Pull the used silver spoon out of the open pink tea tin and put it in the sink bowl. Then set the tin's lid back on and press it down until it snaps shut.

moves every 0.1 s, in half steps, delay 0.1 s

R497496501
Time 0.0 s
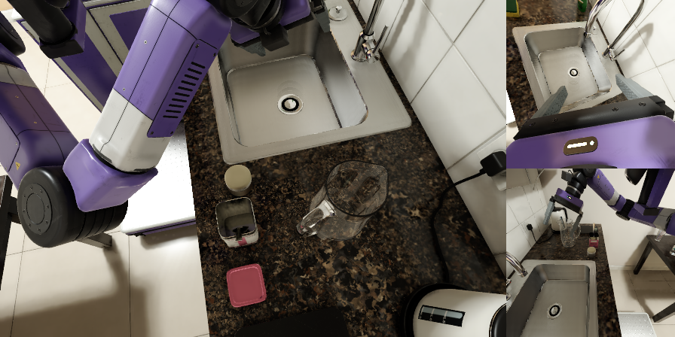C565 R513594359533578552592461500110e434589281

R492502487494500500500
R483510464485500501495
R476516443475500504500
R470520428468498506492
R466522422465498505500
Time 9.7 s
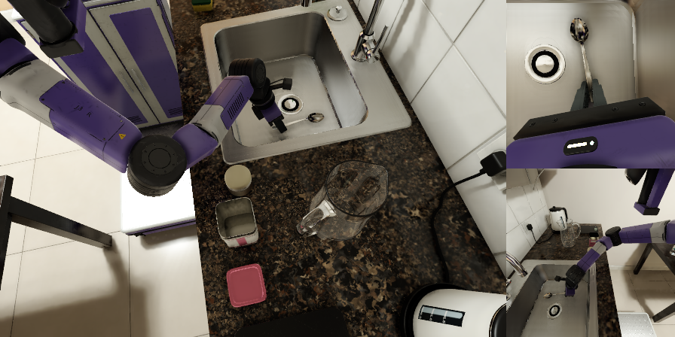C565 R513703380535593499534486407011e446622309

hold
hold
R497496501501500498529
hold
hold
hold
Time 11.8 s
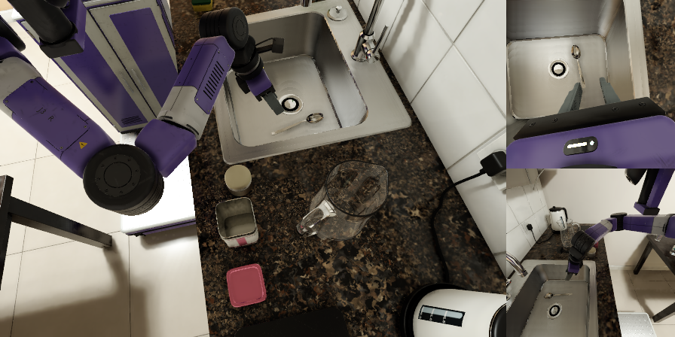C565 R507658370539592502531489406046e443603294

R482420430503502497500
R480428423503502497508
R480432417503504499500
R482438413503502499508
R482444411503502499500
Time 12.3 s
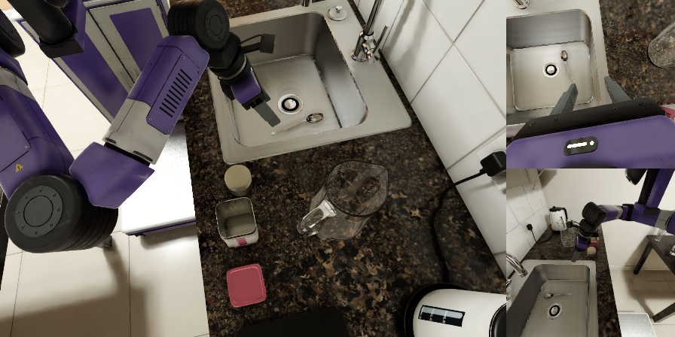C565 R502639351541591504529491405062e429593278

R481448409503502499507
R482452405503502497500
R483458403503502497508e421498464
R483464403503502499500e426502470
R482468400503504499508e428502475
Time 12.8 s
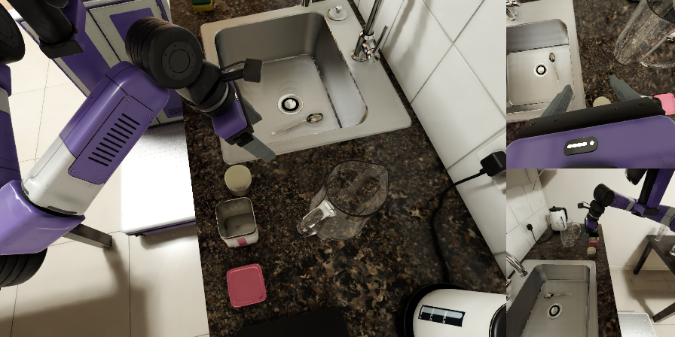C565 R498625323544590506527494404085e408589266

R482472399503504499500e433502481
R483476397503502497508
R483482397503502497500
R483488397503502499505
R483494397503502499500
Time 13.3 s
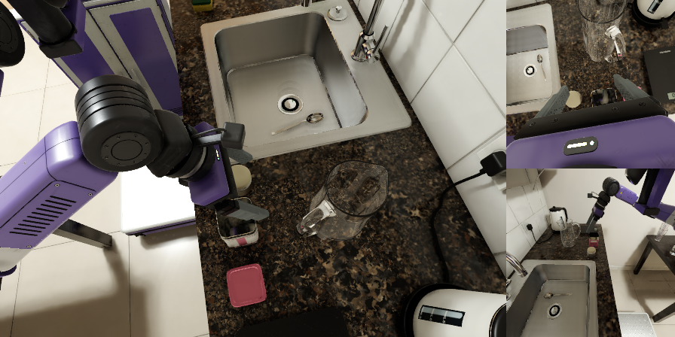C565 R493619294546589508525497403106e390590261

R483502397503502497500
R482512399501504496500
R481526402501504498500e470528502
R483542409503502499500
R485556433503502497500
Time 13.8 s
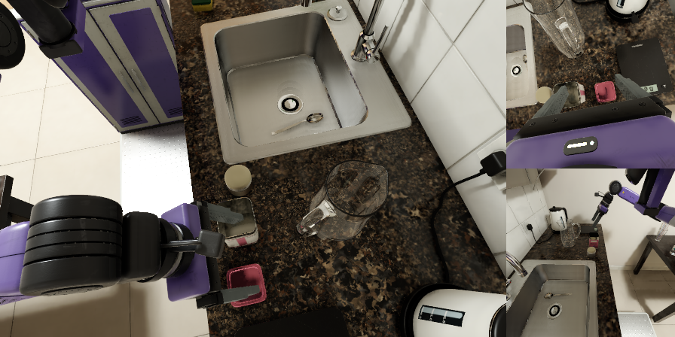C565 R489624266547587510523499403106e378594260

R487562464
R494548487501502498500
R497520497
R499502502
hold
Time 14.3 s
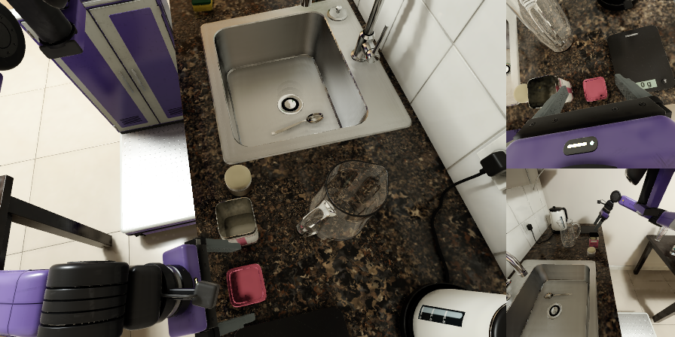C565 R487635258549586511522500402106e374603261

hold
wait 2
R499496504
hold
R499496502
hold
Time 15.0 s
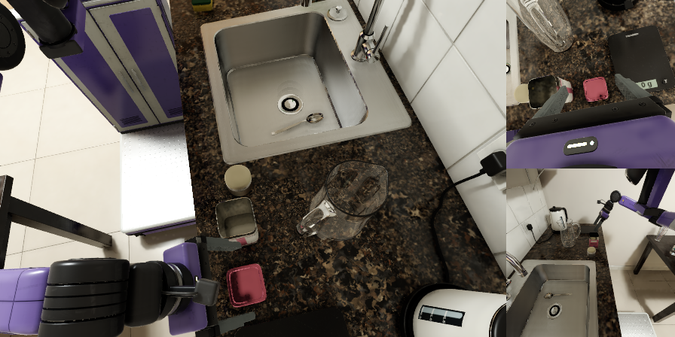C565 R487635259549587511521500402106e374603261

hold
R500522500
R503548499500500500497
R503566499500502500500
R500574500
R500572500
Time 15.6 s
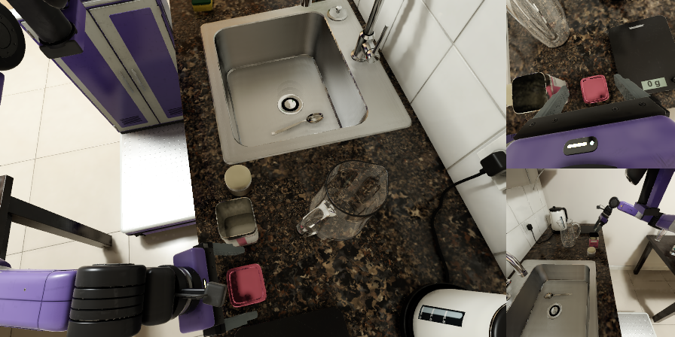C565 R488647258549587511521501402103e373608263

R498562499
R498548499
R497536501
R499518502
hold
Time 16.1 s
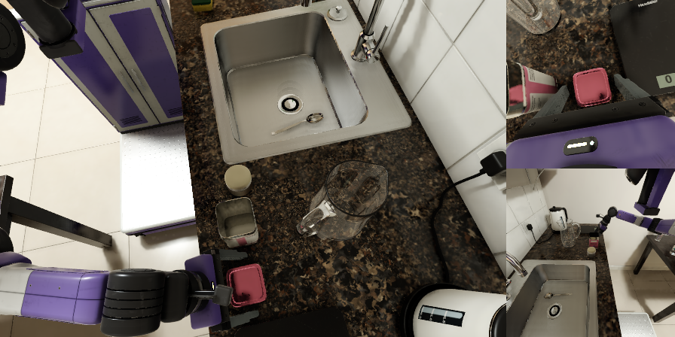C565 R488662258549587511521501402103e372617266

hold
R499496502498500499460
R499496502498500499460
R499498502500500500460
R499498502500500500490
R499498502500500500490
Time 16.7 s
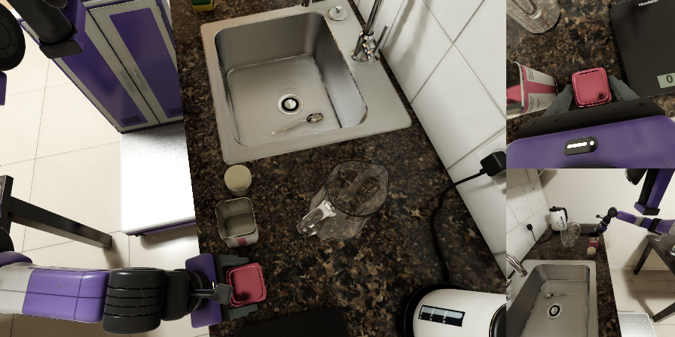C565 R488662258549586510521500402081e372617266

R499498502500500500490
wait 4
R498468499499500502500e506490496
R496438499497500503500
R496414499494500504500
R493402502492500504500
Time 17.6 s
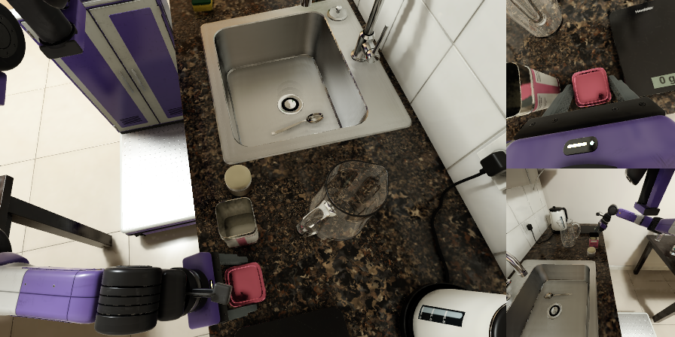C565 R488656258548587509521499402081e373614265

R490398509492498506500
R487402519492498506500
R487416525492500506500
R486436527494500504500
R492464516
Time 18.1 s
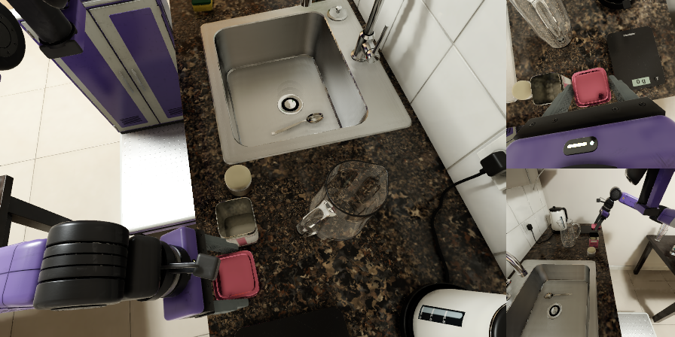C565 R485630261544590502521492403081e374596260

hold
R499498502
hold
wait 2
R498498499
hold
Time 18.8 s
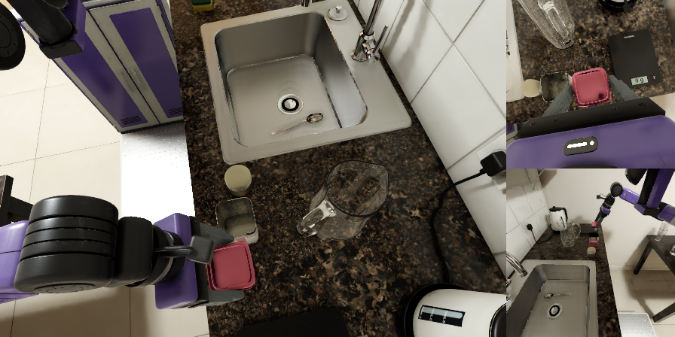C565 R484626263543590502521491403081e375593259

hold
hold
R500498525
R502500554
R503502575e512512502
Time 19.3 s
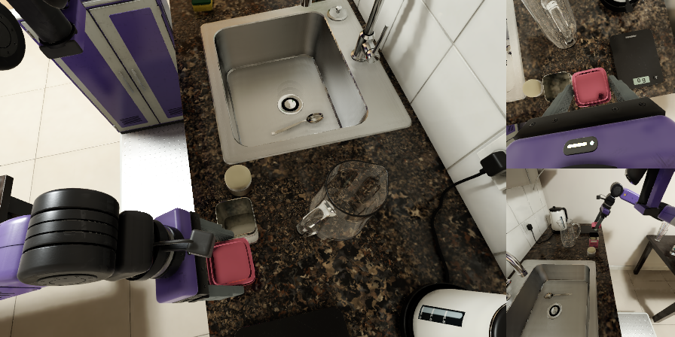C565 R484626265543590502521491403081e375594260

R503504584
R503506575
R502508562
R501508547
R500508532
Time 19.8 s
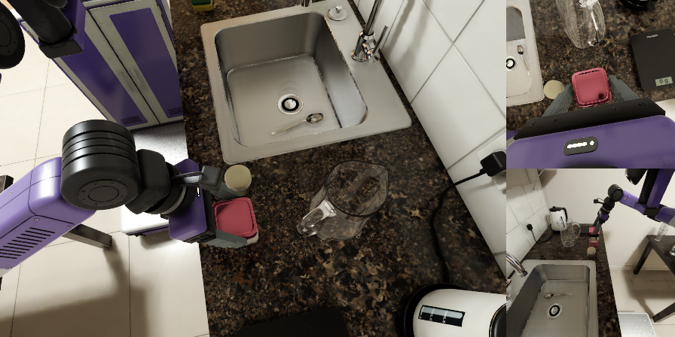C565 R485629286543590501521491403081e379596260

R500510517
R500514506
R497514501
R496510499
R494504494
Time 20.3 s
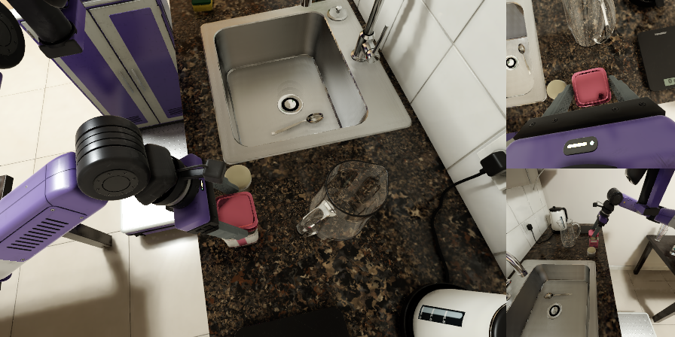C565 R485632289543590501521491403081e380598261

R493500491
R494502494506500496500
R495506496511502493500
R498510499513502492500
R499510502512500491500
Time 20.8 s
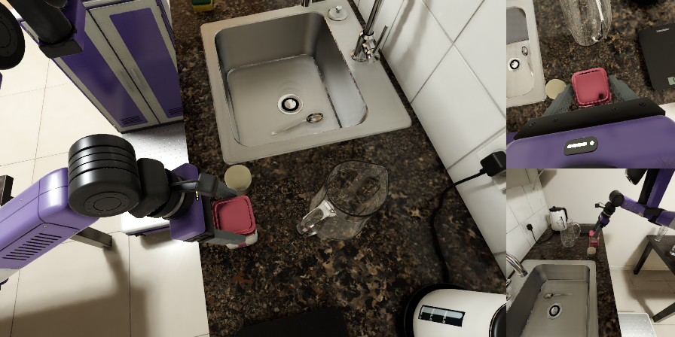C565 R484635287546588506521496402081e375602261

R501506503
hold
hold
hold
R497500501
R497506501
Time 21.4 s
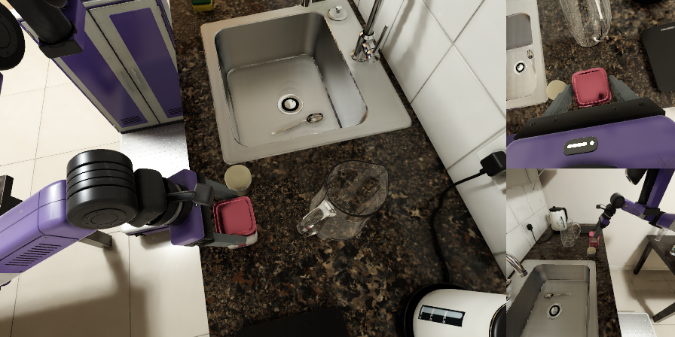C565 R484636287549587510521499402081e373606262

R499510502
R499510502
R499514502
hold
hold
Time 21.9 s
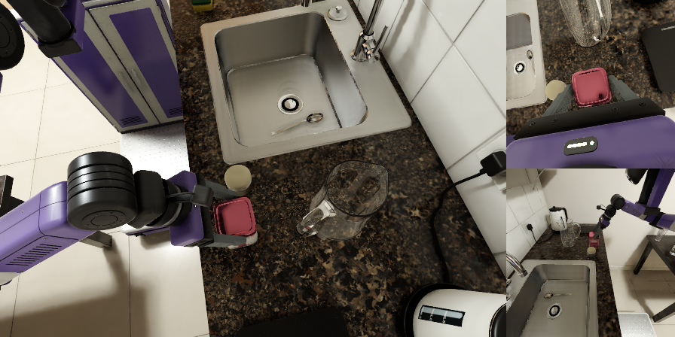C565 R484637287550586510521499402081e372607263

hold
R499512502
hold
hold
R499500502
R499504502501500503523
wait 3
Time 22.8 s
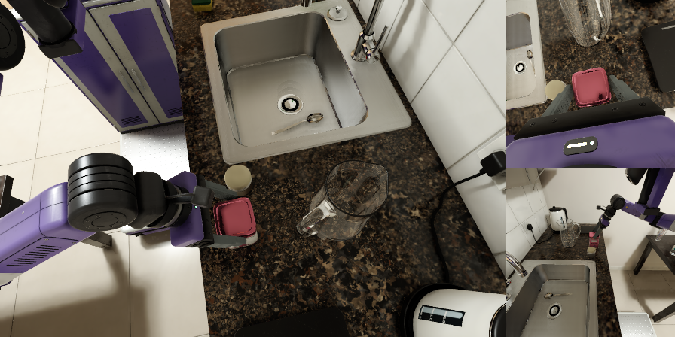C565 R484638287549586510521500402093e372607263

R499492502
R496472501
R492448499
R484426499
R478416497
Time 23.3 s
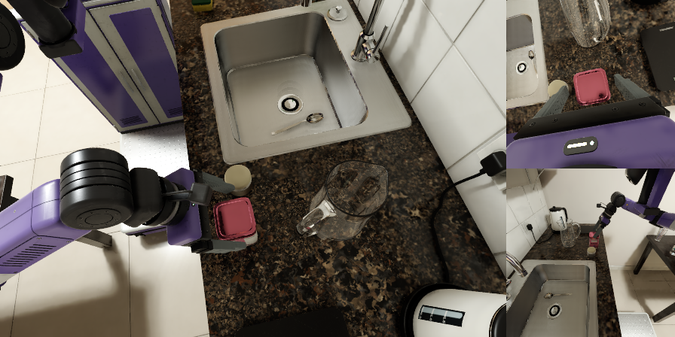C565 R483633287549587510521500402104e372604262

R480424497
R485440499
R492466499
hold
R499498502
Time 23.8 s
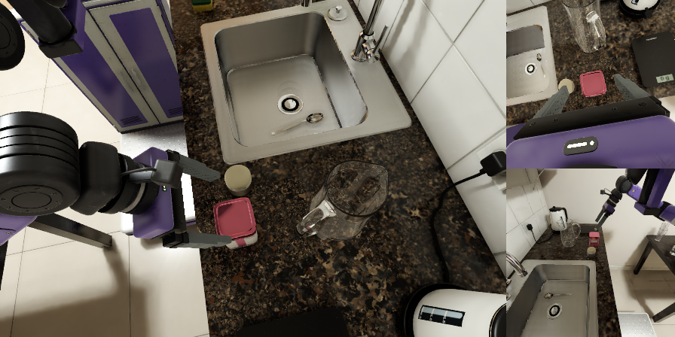C565 R479616286549587510520500402104e371593259

R499498502
hold
hold
hold
hold
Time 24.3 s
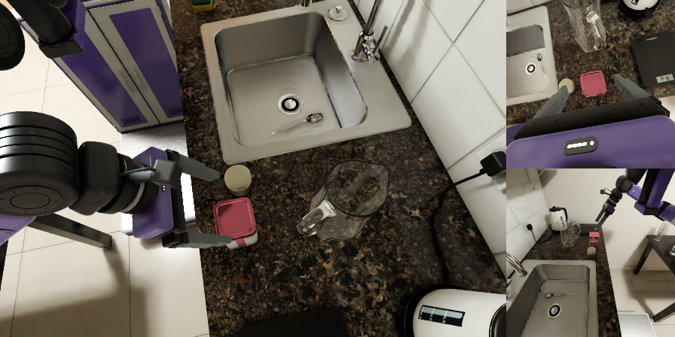C565 R479616286549587510521500402104e371593259

hold
hold
hold
hold
hold
